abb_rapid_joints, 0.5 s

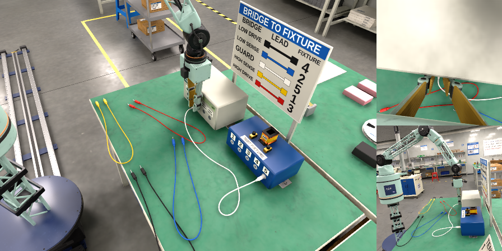R joints -44 66 84 0 29 -13, 661 618 65, 0 0 -100, 84 -54 0, 28. Torso joints 321. Base. Camera 1057 -214 841, -32 63 -71, 89 46 1
MoveAbsJ [-44.4,66.1,84.5,0.2,29.3,-13.5], vmax, fine, tool0;
g_MoveTo 27.6;
Set_torso [320.5];
Set_base [0.0,0.0,0.0];

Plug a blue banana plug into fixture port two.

MoveAbsJ [-42.0,61.4,91.5,0.4,27.1,-24.9], vmax, fine, tool0;
Set_base [0.1,0.0,0.0];
